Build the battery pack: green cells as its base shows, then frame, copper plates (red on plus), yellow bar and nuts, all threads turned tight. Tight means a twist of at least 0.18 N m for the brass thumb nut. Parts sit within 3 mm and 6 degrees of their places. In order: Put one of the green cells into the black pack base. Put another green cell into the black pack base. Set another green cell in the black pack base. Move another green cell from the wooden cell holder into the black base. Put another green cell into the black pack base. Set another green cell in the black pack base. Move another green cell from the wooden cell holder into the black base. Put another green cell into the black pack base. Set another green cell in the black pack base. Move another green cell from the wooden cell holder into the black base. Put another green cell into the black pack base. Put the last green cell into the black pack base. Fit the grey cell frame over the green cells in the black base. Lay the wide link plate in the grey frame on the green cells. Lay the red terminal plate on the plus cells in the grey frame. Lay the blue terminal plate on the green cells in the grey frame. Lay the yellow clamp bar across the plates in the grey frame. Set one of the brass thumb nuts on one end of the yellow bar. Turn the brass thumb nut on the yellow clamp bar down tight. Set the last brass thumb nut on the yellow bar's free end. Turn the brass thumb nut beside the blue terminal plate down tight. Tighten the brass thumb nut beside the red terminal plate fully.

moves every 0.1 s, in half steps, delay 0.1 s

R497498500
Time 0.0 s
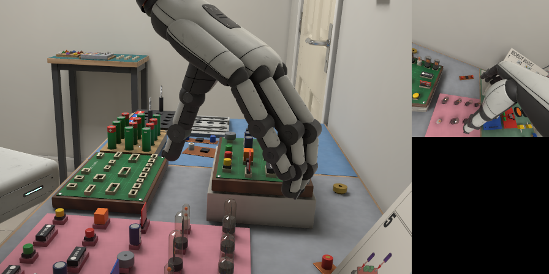C518 R512544372499600500590501457136t521485675i530648677m506649678r482650673l460647646e393447426

hold
Ri501500500m501500500r500485502l500497502
Ri503500500m502500500r501441491l502469509
Ri503500500m503500500r502417458l509424494
Rr503432425l510415454
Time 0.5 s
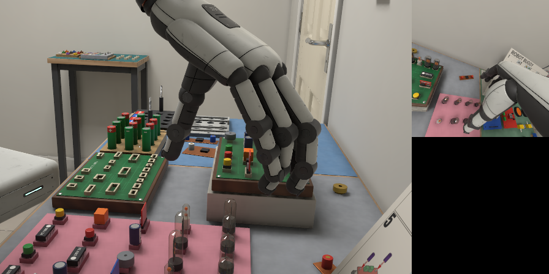C518 R512544372499600500590501457136t521485675i532648677m507649678r483605669l462625654e393447426

Rr502470436l506448436
Rl501487452
Rr501500492l500500482
Rr501500497l501500497
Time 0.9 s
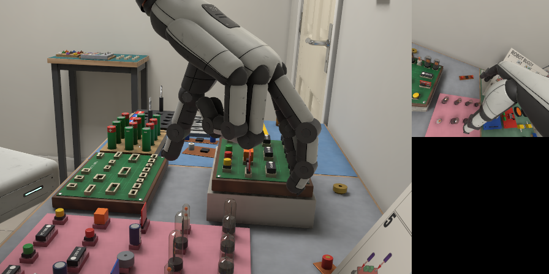C518 R512544372499600500590501457136t521484675i533648677m509649678r485557596l469554590e393447426

R500492500l501500497
R500482500l501500497
R497476500l501500497
R497476500l501501498
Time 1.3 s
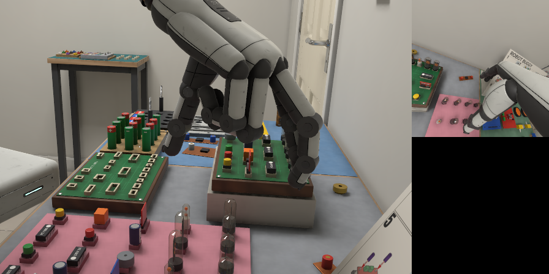C518 R513542372499600500590501457136t521484675i533648677m509649678r486557594l470554587e392447426

R497484500l500501499
R499492499l500501499
hold
hold
R499498501
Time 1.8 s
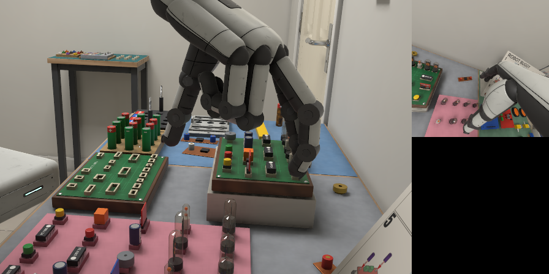C518 R512539372499600500590501457136t521484675i533648677m509649678r486557594l470555585e391447427

hold
B499501501
B495505505
B488512512
Ri501500500 B479521520
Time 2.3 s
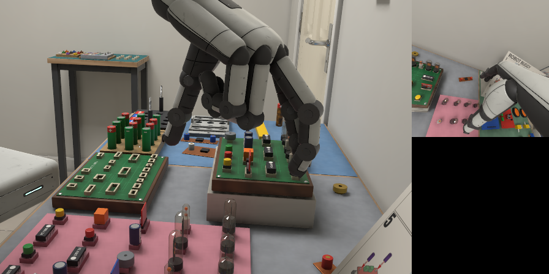C518 R513539374499600501590501457136t521484675i533648677m509649678r486557594l470555585e391447428

B470529527
B464535533
B459539538
B455542542
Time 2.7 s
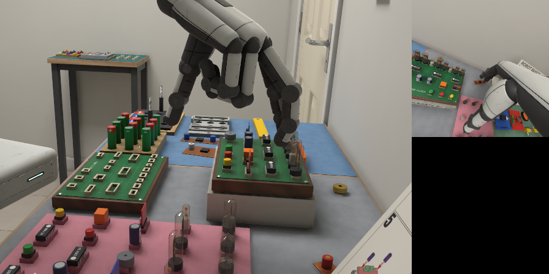C518 R511539406499600501594501466136t521484675i534648677m509649678r486557594l470555585e383447452

B453543544
B452544545
R499498499 B454543543
B457541541
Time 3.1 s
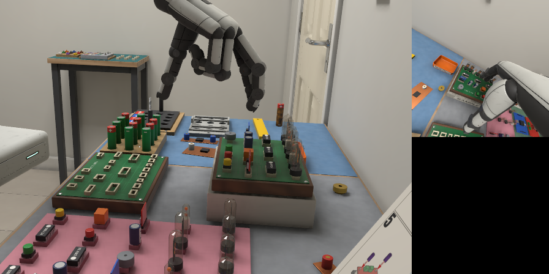C518 R504539446499600500597501477136t521484675i534648677m509649678r486557594l470555585e374447473

B462537537
B467531531
B474525524
B483517517
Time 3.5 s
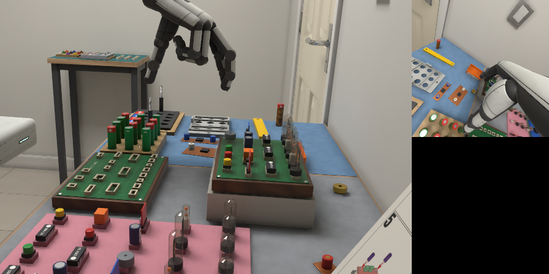C518 R492539486499600499599501489136t521484675i534648677m509649678r486557594l470555585e359447498

B492509509
hold
hold
hold
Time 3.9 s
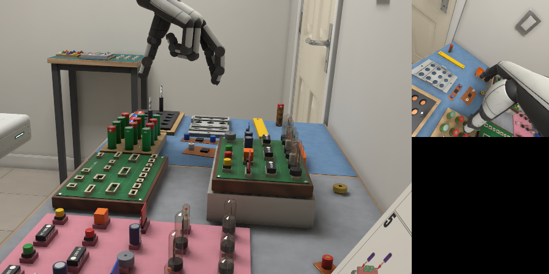C518 R490539493500600500600500491136t521484675i534648677m509649678r486557594l470555585e357447501

hold
hold
R497496497500502500500i500498501
R490486487500514500500t500506501i500491501m500494500
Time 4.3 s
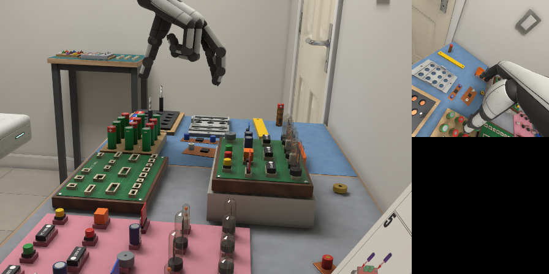C518 R490539492499600500600501491136t521484675i534648677m509649678r486557594l470555585e358447501

R480478478500526500500t500511502i500486501m500488500
R466482461500542500500t500511501i500488500m500488500
R455494445500554500500t500512500i500490499m500488500
R450500437499558499500t500510500i500489500m500488500
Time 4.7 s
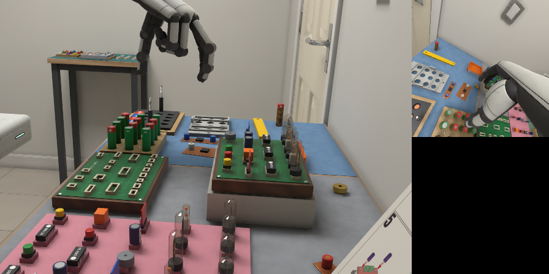C518 R484536484500600501592501462114t522498677i534631678m509635678r486557594l470555585e351446502

R450502437497560500500t500511500i500488500m500488500
R454516444497558503500t500511500i500487500m500488500
R464530454497554503500t500510500i500488500m500488500
R478536473497534503500t500510500i500488500m500488500
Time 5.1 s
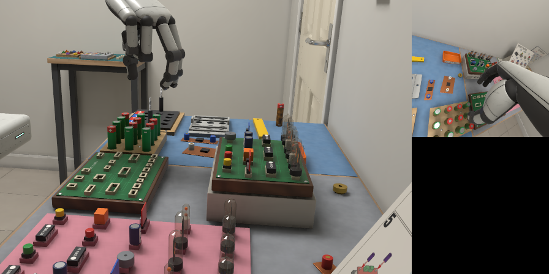C518 R475538473501600501571500430087t522510677i534617678m509621678r486557594l470555585e347446502

R491532492t500510500i500488500m500488500
R499520499t500510500i500488500m500488500
R499510499t500510500i500488500m500488500
Rt500510500i500488500m500488500
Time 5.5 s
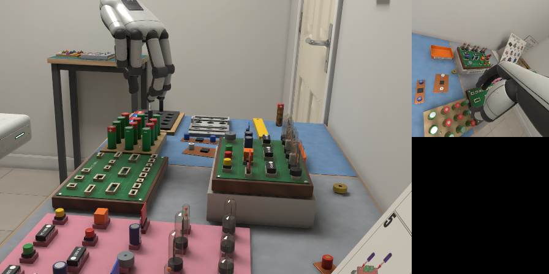C518 R473544471500600500564500423056t522524677i534599678m509603678r486557594l470555585e350446502

Rt500510500i500493500m500488500
Rt500511500i500494500m500494500
Rt500512500m500495500
Rt500503499m500498499
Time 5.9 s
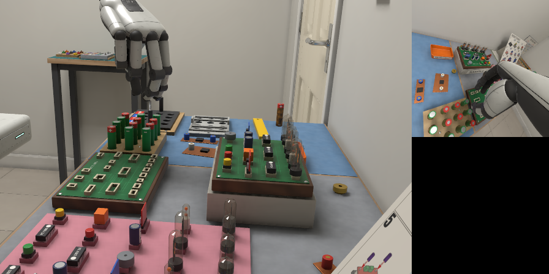C518 R473544471500600500564500423035t522536677i534591678m509593678r486557594l470555585e350446502

Rt501512497i499492498m500491498r500501497l500501497
R499500501t500504500i500499500m500498500r499500500l500500499
R499510501t500508499i499497499m500498499r500500499l500500499e497510500
R499526499t499496501i500504501m500503501r500500502l500500501e497528500
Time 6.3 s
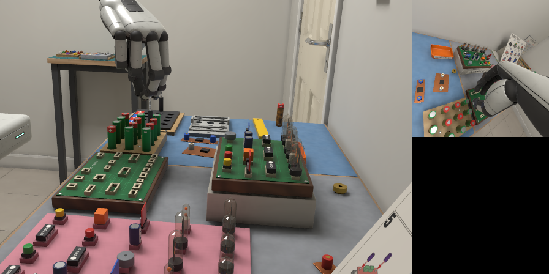C518 R473544471500600500564500423020t522545676i533586678m509587677r486557593l470556584e350446502

R499538499t499498501r500500501e497540500
R499538499e497542500
R500530500e497532500
Re500516500
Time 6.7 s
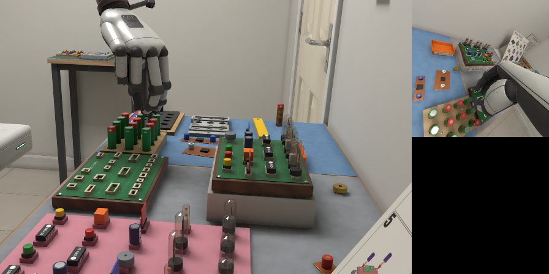C518 R473553471500600500564500423024t521543677i533589678m509589678r486557594l469556584e350455502

hold
hold
hold
hold
R496502504
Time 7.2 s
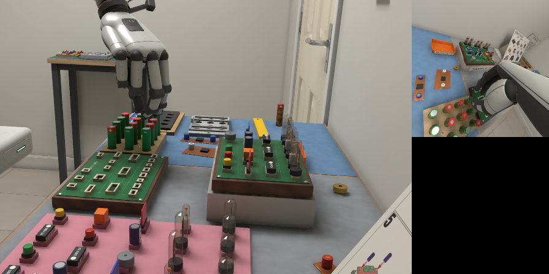C518 R473553471500600500564500423024t521543677i533589678m509589678r486557594l469556584e350456502

R496506510
R497518509
R497528503
R497524500
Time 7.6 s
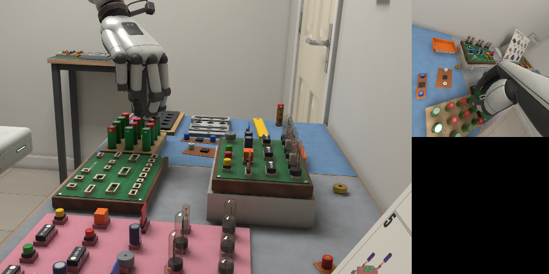C518 R473557473500600500564500423024t521544677i533589678m509589678r486557594l469556584e351456502

R499510499
hold
R500500500
hold
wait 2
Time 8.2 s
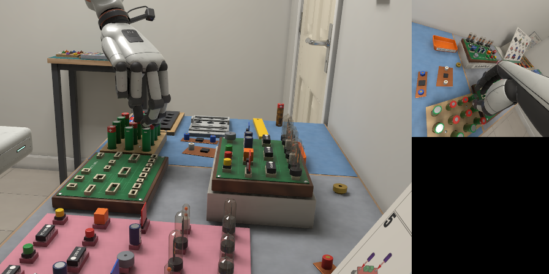C518 R473558473500600500564500423024t521544677i533589678m509589678r486557594l469556584e352456502

hold
R499498499
hold
R499498499
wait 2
R500508500
R501520501t500504500i500497500m500498500
R500526500t500506500i500495500m500495500
R500526500t500506500i500494500
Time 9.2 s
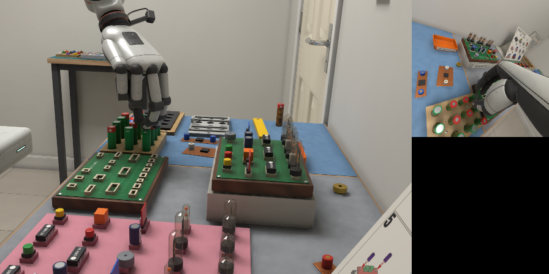C518 R473560473500600500564500423023t521544677i533589678m509589678r486557594l469556584e353456502

R500520500t500506500i500494500m500495500
R499514499t500505500i500494500m500495500
Rt500501500i500494500m500495500
Rt500505498i500498499m500499499r500500499
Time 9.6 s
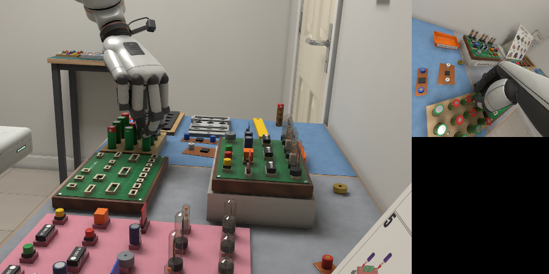C518 R473565473500600500564500423010t521550678i534581679m509582678r486557594l469556584e355456501

Rt501511496i499497498m500498498r500501496l501500497
Rt501515495i499496498m500497498r500500496l501501496
Ri499495498m500495498r500500496
Ri499493498m500494498r500500496l501501496
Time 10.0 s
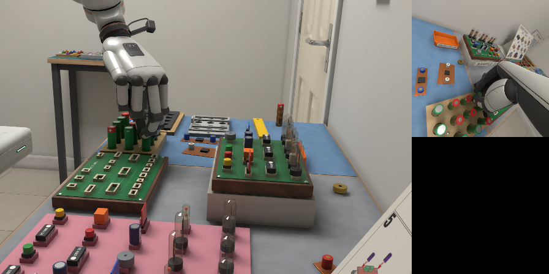C518 R473565473500600500564500423008t521553676i534581678m509583678r486557590l470556582e355456501

R500494500t501511497r500500496
R500472500i498494498m500494497r500501496l501501497
R500444500r500501496l500501497
R497418500
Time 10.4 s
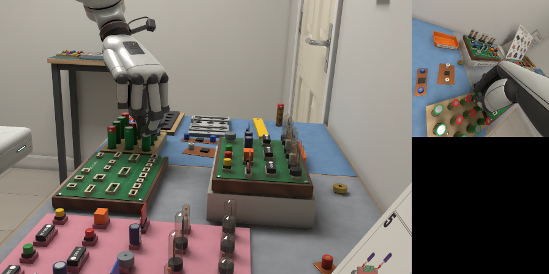C518 R473561473500600500564500423008t521552676i534580678m509583678r486558585l470558577e353456502

R497404503r499501496l500501497
R496410518
R495428540r499501497l500501497
R491460569r500502498
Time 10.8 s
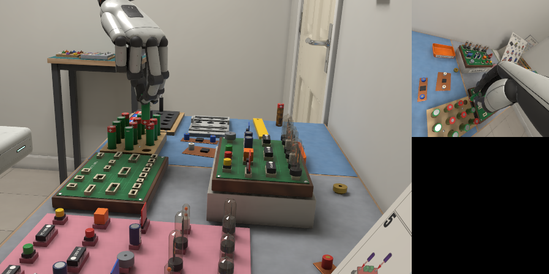C518 R473543475500600500564500423008t521552676i534581678m509583677r486559581l469559574e346456502

R486486592
R484500602
R485502605
R485502605
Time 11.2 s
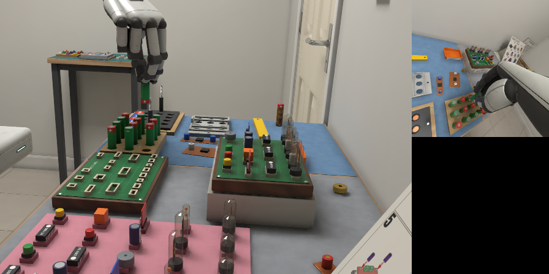C518 R470539492500600499564499423008t521552676i534581678m509583677r486560579l469559572e344456501

R485502605
R485500605
R486502603
R485502605
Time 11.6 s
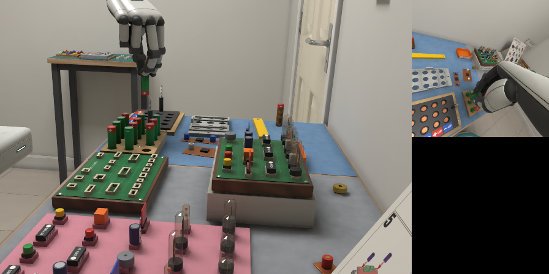C518 R467539515501600499564499423008t521552676i534581678m509583677r486560579l469559572e347456502

R485502605
R484502602
R486510595
R490542565
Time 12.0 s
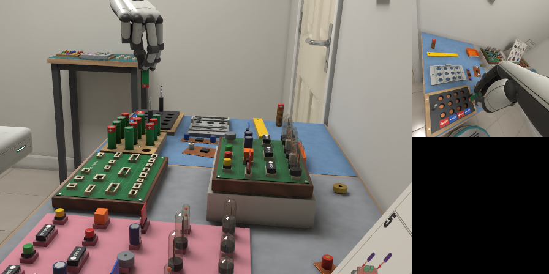C518 R464539537500600499564499423008t521552676i534581678m509583677r486560579l469559572e353456505

R493574533
R499572510
R499548501
R497524497
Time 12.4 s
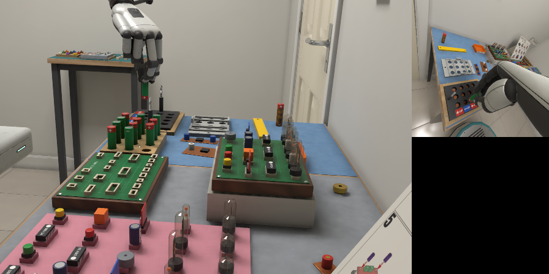C518 R463552547500600499564499423008t521552676i534581678m509583677r486560579l469559572e359457510

R499510496
R500502497
hold
hold
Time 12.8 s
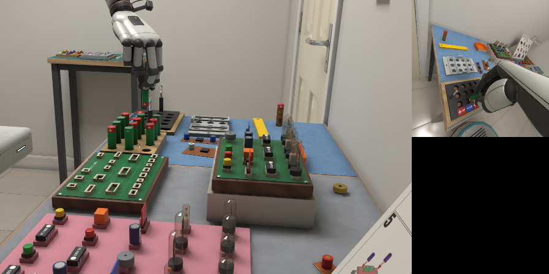C518 R463555547500600500564500423008t521552676i534581678m509583677r486560579l469559572e359457511

hold
R497516497500500497500
R496532499499500496500
R496534499
R499526499
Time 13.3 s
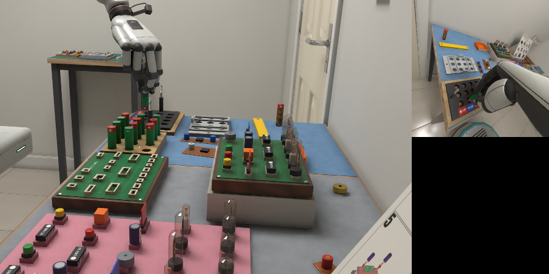C518 R463559547501600499564499423008t521552676i534581678m509583677r486560579l469559572e360457511

R499524499
R499520499
R499512499
hold
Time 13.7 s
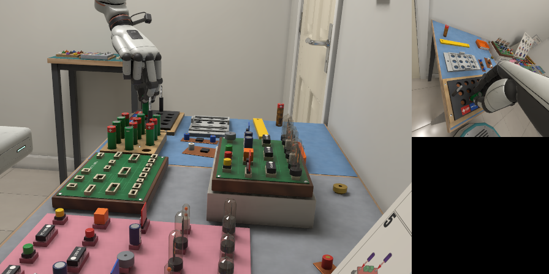C518 R463564547502600499564498423008t521552676i534581678m509583677r486560579l469559572e362457512

hold
hold
hold
R499502499t502509497i499496498m500495498
R499506499t501503499i500498499m500498499
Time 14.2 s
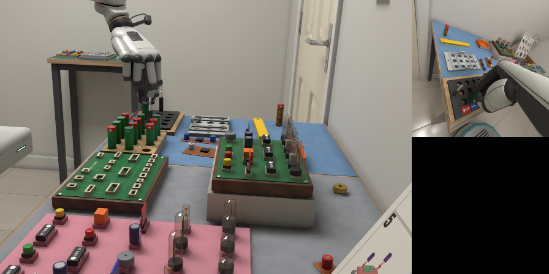C518 R463565547502600499564498423008t521552676i534581678m509583677r486560579l469559572e362457513

Rt500499500i500501500m500501500
Ri500501500m500502500
R499498499t500498500i500502500m500502500
R500492497t500498500i500502500m500502500
R500468497t500496500i499504500m500504500
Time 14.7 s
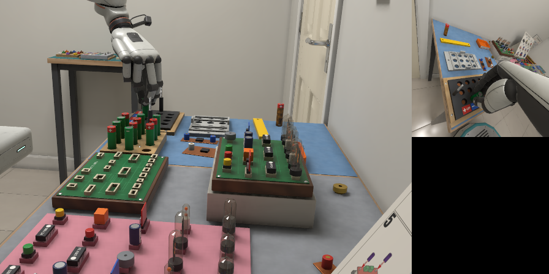C518 R463566547502600499564498423012t522550677i534583678m509585677r486560579l469559572e362457513

R498444493t500498500i500503500m500503500
R501430473t500495500i500505500m500503500r500497504l500499502
R509434448m500501500r500497509l501497508
R514460419r500499507l501498505
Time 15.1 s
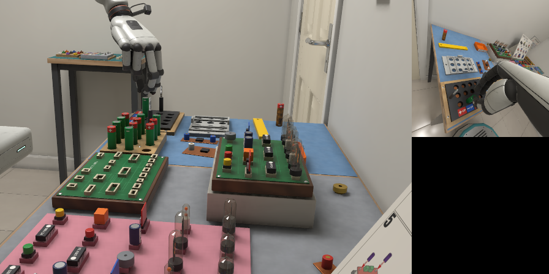C518 R463556545502600499564498423020t521547677i534587678m509589677r486559580l469559572e358457510

R516488401r500500504l501498508
R517500394500500500500r500500503l501499506
R518498392500500500500
R518498392r500500503
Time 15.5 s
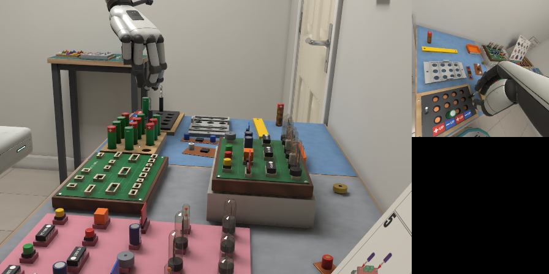C518 R466551525501600500564499423024t521544676i534589678m509589677r486557588l470556582e352456504

R517500394r500500503l500500501
R515500392497500500500r500500503
R517502394
R518512395
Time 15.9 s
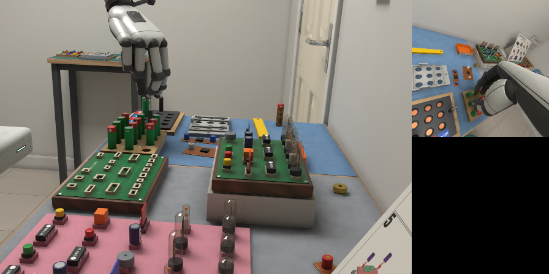C518 R470550502500600501565501424024t521544676i534589678m509589677r486557592l470556584e348456502

R516522404r500500501
R508530438499502499500
R504534470
R500526492
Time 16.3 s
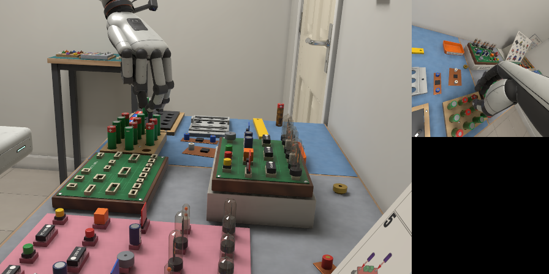C518 R473554483499600501565501424024t521544676i534589678m509589677r486557594l470556584e351456502

R500512497
hold
R499502499
hold
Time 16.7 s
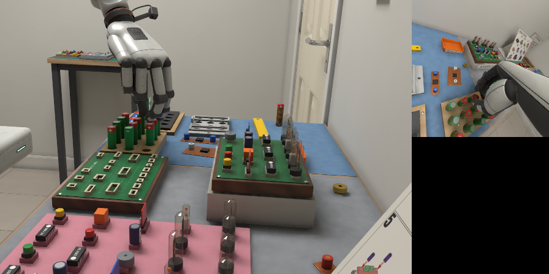C518 R474558482500600500564500423024t521544676i534589678m509589677r486557594l470556584e352456502

hold
R500498500
hold
R500500500
R500510500
R499520501t500502500i500497500m500498500
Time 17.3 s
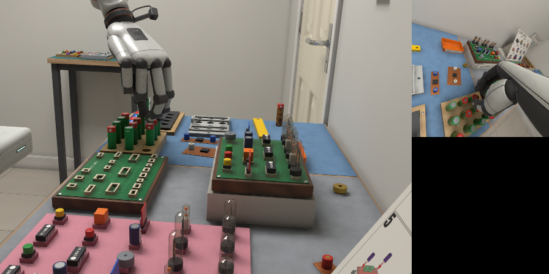C518 R474558482500600500564500423024t521544676i534589678m509589677r486557594l470556584e352456502

R499526501t500505500i500495500m500496500
R500526500i500495500m500496500
R500520500t500504500i500495500m500496500
R499512499t500504500i500495500m500496500
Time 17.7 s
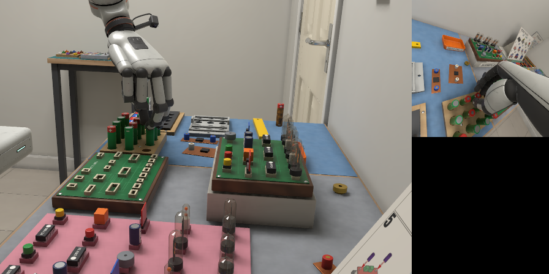C518 R474564482500600500564500423015t522548677i534584678m509585677r486557594l470556584e355456502

Rt500504500i500495500m500496500
Rt500499500i500494500m500501500
Rt500504498i499498499m500499499r500500499
Rt500509497i499497498m499497498r500500496l501501497
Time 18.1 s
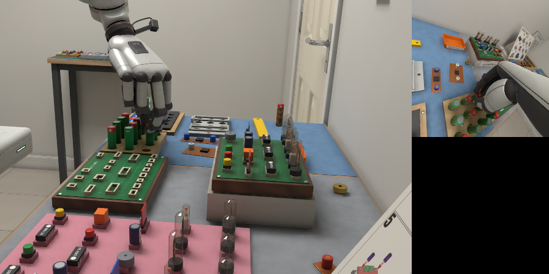C518 R474565482500600500564500423011t522549677i534579679m509583678r486557594l470556584e356456502

Rt501510497i499499498l501501496
Rt501508498i499497499r500500496
R500494500r500500496l501501497
R500472500m500496499r500500496l501501497
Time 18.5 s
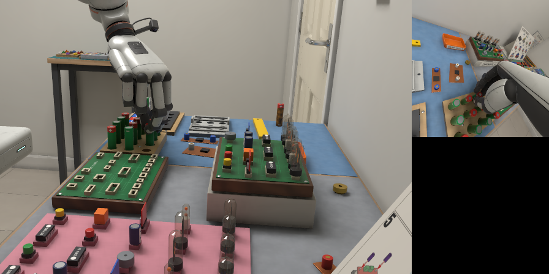C518 R474565482500600500564500423009t522552676i534580678m508583677r486557590l470557581e356456502

R499446499r500501496l500501497
R499420499t501508498i499496498r499501496l500500497
R497406503500498500500m500495498r499501496l500501497
R496410518500488500500t501509498r499501496l500501497
